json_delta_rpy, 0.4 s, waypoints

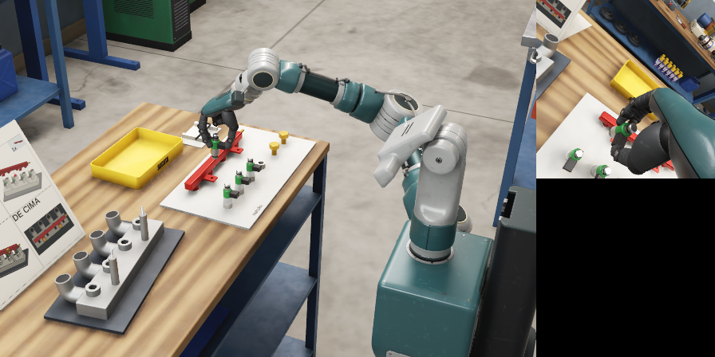R 606 -326 167, 0 0 -100, 100 3 0, 28, tips 16 25 124, 25 65 125, 5 69 126, -10 43 56, -22 42 51. Base. Camera -79 1056 1053, 32 -78 -54, -92 -38 1

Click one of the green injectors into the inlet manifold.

{"arm": {"position": {"x": 39.9, "y": 152.4, "z": 14.0}, "rotation": {"roll": 0.3, "pitch": -0.2, "yaw": 2.8}, "grip": 0.14, "thumb": {"thumb_x": 5.1, "thumb_y": 39.0, "thumb_z": -16.1}, "index": {"index_x": -4.2, "index_y": -21.0, "index_z": -7.9}, "middle": {"middle_x": 0.5, "middle_y": -21.4, "middle_z": -9.5}, "ring": {"ring_x": -0.4, "ring_y": -0.4, "ring_z": 0.4}, "little": {"little_x": 0.5, "little_y": -0.4, "little_z": 0.3}}, "base": {"forward": -0.1, "left": -0.2, "turn_left": 0.0}}
